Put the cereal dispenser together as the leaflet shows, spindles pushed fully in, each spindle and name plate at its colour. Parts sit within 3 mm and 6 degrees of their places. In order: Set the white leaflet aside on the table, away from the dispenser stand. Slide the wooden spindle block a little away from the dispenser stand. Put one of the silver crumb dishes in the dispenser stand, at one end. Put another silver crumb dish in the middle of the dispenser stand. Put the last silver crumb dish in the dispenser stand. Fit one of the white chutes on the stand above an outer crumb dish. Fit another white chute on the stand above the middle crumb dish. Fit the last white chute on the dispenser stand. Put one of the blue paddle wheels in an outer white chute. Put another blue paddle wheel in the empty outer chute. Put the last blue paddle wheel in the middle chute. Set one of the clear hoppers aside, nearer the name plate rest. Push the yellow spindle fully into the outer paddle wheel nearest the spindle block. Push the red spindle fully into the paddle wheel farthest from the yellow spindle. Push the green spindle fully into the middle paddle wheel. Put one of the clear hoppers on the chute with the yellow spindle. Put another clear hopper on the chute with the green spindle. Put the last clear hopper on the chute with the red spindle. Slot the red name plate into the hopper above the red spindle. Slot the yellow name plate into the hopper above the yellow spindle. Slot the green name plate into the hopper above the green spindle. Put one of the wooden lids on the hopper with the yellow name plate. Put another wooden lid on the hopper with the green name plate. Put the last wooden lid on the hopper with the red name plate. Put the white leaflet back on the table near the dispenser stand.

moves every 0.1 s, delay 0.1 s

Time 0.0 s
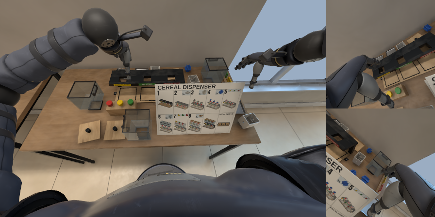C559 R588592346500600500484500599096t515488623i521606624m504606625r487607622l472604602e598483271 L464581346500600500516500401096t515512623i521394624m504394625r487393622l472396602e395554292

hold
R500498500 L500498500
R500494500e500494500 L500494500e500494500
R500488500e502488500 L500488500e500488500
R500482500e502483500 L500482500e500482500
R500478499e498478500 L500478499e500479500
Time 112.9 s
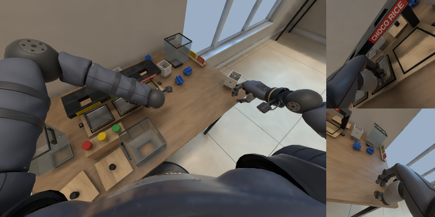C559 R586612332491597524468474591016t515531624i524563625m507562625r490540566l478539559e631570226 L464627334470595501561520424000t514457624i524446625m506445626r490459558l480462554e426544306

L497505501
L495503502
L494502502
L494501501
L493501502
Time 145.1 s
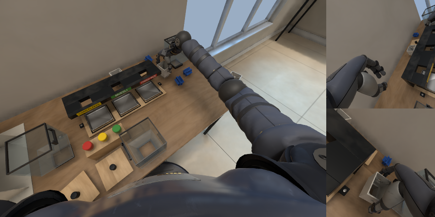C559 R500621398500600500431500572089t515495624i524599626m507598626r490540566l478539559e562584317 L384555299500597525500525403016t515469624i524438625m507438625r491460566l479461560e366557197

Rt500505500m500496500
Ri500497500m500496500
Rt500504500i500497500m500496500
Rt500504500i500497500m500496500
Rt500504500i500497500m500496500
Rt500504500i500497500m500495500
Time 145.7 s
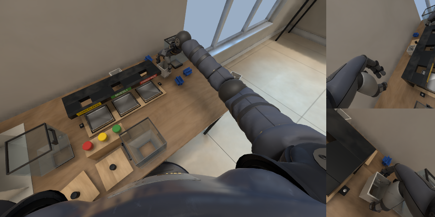C559 R500621398500600500431500572076t515502625i524593626m507592626r490540566l478539559e562584317 L384555299500597525500525403016t515469624i524438625m507438625r491460566l479461560e366557197

Rt500504500i500497500m500495500
Rt500504500i500497500m500495500
Rt500504500i500497500m500495500
Rt500499500i500497500m500500499
Ri500497500
Ri500497500
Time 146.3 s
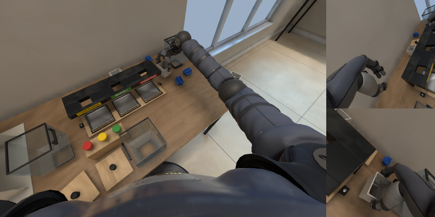C559 R500621398500600500431500572067t515505624i524588626m507587625r490540566l478539559e562584317 L384555299500597525500525403016t515469624i524438625m507438625r491460566l479461560e366557197

Ri500497500
Ri500497500
Rt500501500i500501500
Rt501517500i499494500m500492500r500501498l501500499
Rt502533496i499486499m499485498r500500497l501500497
Rt503543491i498479497m499480496
R501496500t503541491r500500497
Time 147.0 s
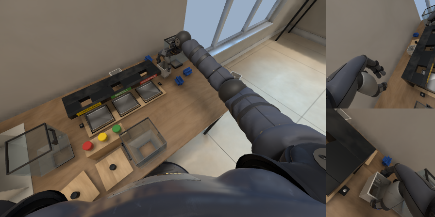C559 R500621398500600500431500572062t515508625i523586626m506586625r490540564l479539558e562584317 L384555299500597525500525403016t515469624i524438625m507438625r491460566l479461560e366557197

R501492500t503541490i499477497m500478495r500500497l501501498
R500486500l501501498
R500483500r500500497l500501498
R500486500
R500491500t502541490r500501497l500500498
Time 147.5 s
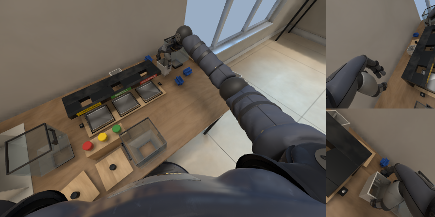C559 R500615398500600500431500572062t515509625i524585626m507585625r490540560l479540554e563582318 L384555299500597525500525403016t515469624i524438625m507438625r491460566l479461560e366557197

R500495500
Rr500501498l500501498
hold
hold
R500498500t504541490r500501499l500501499 L500498500
R500492500e501493500 L500492500e500494500
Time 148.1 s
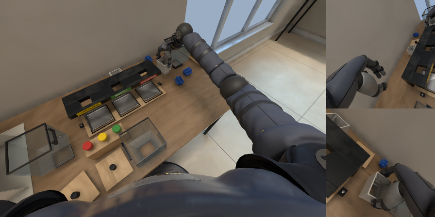C559 R500613398500600500431500572062t514509625i524585626m507585625r490541557l478541552e563581318 L384555298500597525500525403016t515469624i524438625m507438625r491460566l479461560e365557197

R500484500e501485500 L500484500e500486500
R501477500r500501499e500480500 L501478499e500480501
R501474499e500478501 L501475499e499478502
R500477499e500479500 L500478500e500479501
R500480500e500479500 L500480500e500480499
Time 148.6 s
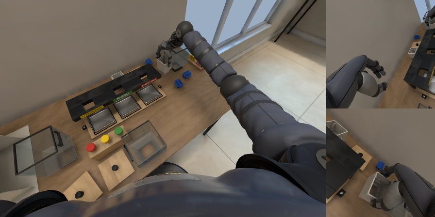C559 R500611398500600500431500572062t515509625i524585626m507585625r490542556l478542551e563580318 L384553299500597526500526403016t515469624i524438625m507438625r491460566l479461560e365556198

R499481500e500479500 L500480500e500480499
R500479500e500479500 L500480500e500480499
R501479500e500479500 L500479499e500479499
R500482500e500481499 L500482499e501480498
R500489499e500485499 L500489500e502485496
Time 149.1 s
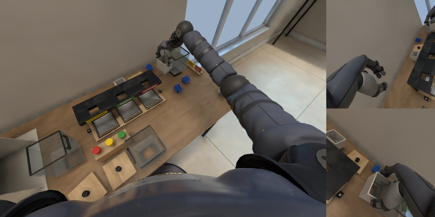C559 R500612398500600500431500572062t515509625i524585626m507585625r490542556l478542551e563580318 L384553298500597526500526403016t515469624i524438625m507438625r491460566l479461560e365556198

hold
hold
hold
hold
hold
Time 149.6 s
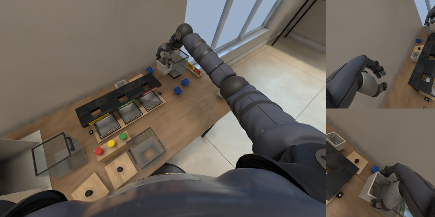C559 R500614397500600500431500572062t515509625i524585626m507585625r490542556l478542551e563581318 L384555298500597525500525403016t515469624i524438625m507438625r491460566l479461560e366557197

R498495498500501500500
R496492495
R493487491500501500500
R490483487500502500500
R484480480500502500500
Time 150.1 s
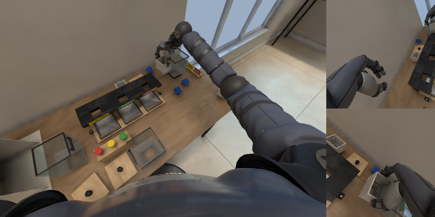C559 R498610394500600500432500573062t515509625i524585626m507585625r490542556l478542551e563581318 L384555299500597525500525403016t515469624i524438625m507438625r491460566l479461560e366557197

R478480473500503500500
R473486468500504500500
R471494465500504500500
R471499465499504500500
R473501467499504500500
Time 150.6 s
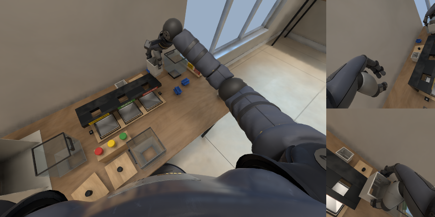C559 R486603380500600501437500577062t515509625i524585626m507585625r490542556l478542551e562583317 L384555299500597525500525403016t515469624i524438625m507438625r491460566l479461560e366557197

R478505472500503500500
R483508478500502501500
R489509486
R494509493
R498505497
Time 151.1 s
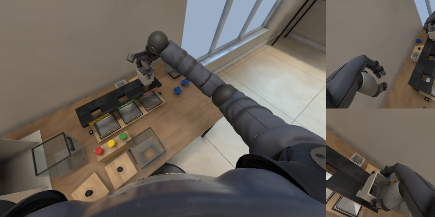C559 R475606367500600500441500581062t515509625i524585626m507585625r490542556l478542551e557589314 L384555299500597525500525403016t515469624i524438625m507438625r491460566l479461560e366557197

hold
hold
R500502500501501498500t505541490r499501500
R499505500501501497500
R499505500
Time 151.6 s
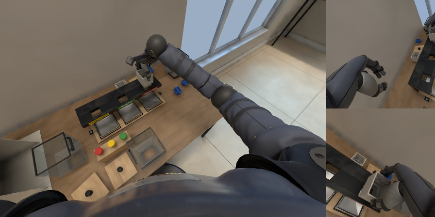C559 R475608366501600501441500581062t516509625i524585626m507585625r490543556l478542551e556589314 L384555299500597525500525403016t515469624i524438625m507438625r491460566l479461560e365557197

R500505500
R501505500
R501506500
R500508500
R500511500
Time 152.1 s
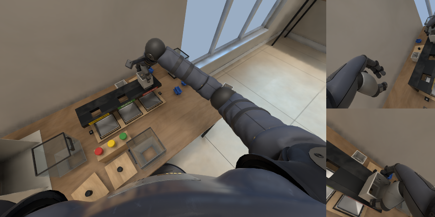C559 R475611366502600501441501581062t517509625i524585626m507585625r489543556l478542551e556591313 L384555299500597525500525403016t515469624i524438625m507438625r491460566l479461560e365557197

R500512500t502542490
R500511500
R500509500
R500507500
hold
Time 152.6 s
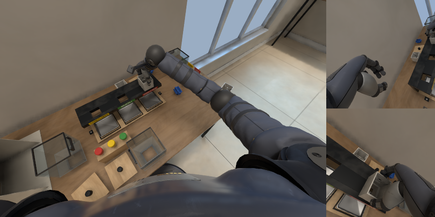C559 R475617366502600501441501581062t516509625i524585626m507585625r489543556l478542551e557593312 L384555299500597525500525403016t515469624i524438625m507438625r491460566l479461560e366557197

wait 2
Rt501532494i498483498m499483496
Rt500511500i499494500m500494500
Rt500499500i500501500m500501500
Rt500498500i501502500m500502500
Rt500498500i501504500m500504500
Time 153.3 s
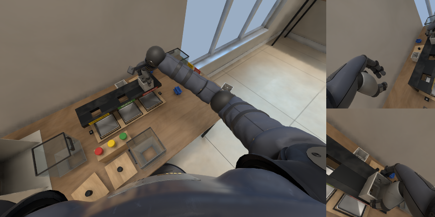C559 R475617366502600501441500581065t516506625i524586626m507586625r489543556l478542551e557593312 L384555299500597525500525403016t515469624i524438625m507438625r491460566l479461560e366557197

Rt500497500i500504500m500504500
Rt500490499i500511500m500510500r500498503l501498503
R500500500t500493500i499507500m500507500r500498506l500499503
Rt500496500i499503500m500504500r500499504l500499504
Rr500500503l500499502
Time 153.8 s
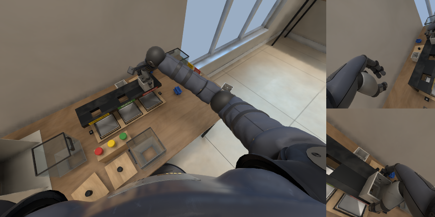C559 R475618366502600501441501581084t516497624i524596626m507595625r490541560l478541554e557593311 L384555299500597525500525403016t515469624i524438625m507438625r491460566l479461560e366557197

R500499500t499502500m499499500r500500502l501498504
R500495500
R500490500r500500502l501499503
R500485499r500500502
R500481499r500500502l500500502
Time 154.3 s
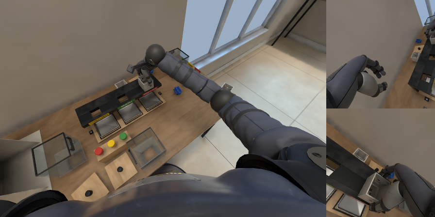C559 R475615366502600501441501581080t515499624i523595626m506595625r490541563l478539558e557593312 L384555299500597525500525403016t515469624i524438625m507438625r491460566l479461560e366557197

R500479500r500500502e500489507
R500481501
R501489500r500499501
Rl501500500
hold
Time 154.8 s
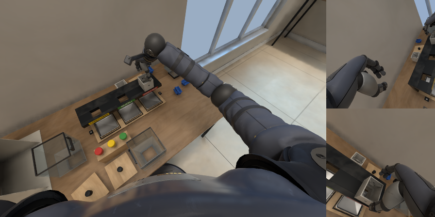C559 R475606366502600501441500581080t515499624i523595626m506595625r490540566l478539560e556588315 L384555299500597525500525403016t515469624i524438625m507438625r491460566l479461560e366557197

hold
R506499501500502500500t500496500i500504500m500504500
R514499501500505500500
R523499501500507500500
R531500502500509500500
R539503502500512500500
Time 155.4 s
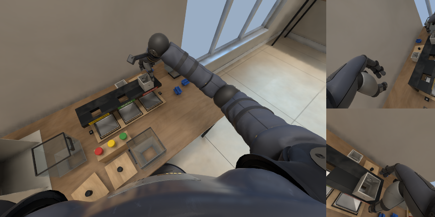C559 R480606366502600501447500585088t515495624i524599626m506598625r490540566l479539560e560589314 L384555299500597525500525403016t515469624i524438625m507438625r491460566l479461560e366557197

R546508503500514500500
R548510503500514500500
R548511503500514500500
R548511503500515500500
R548511503500515500500e531502485
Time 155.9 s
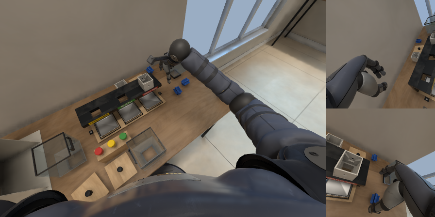C559 R505610368502600501470500595088t515495624i524599626m506598625r490540566l479539560e576593308 L384555299500597525500525403016t515469624i524438625m507438625r491460566l479461560e365557197

R548512503499515500500
R549512503499515500500
R548512502500514500500
R548511503500514500500
R548511503500515500500
